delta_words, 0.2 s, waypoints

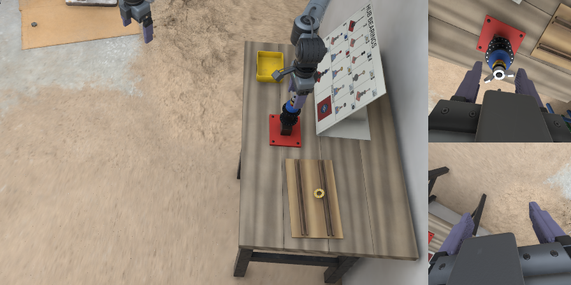R -197 1056 1097, 0 100 0, -72 0 70, 94. L 311 1135 904, 0 100 0, 16 0 -99, 57. Base. Camera 2153, 4 84 54, 100 -5 0

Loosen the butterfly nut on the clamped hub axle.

R right 0 L cw 27 B500500500
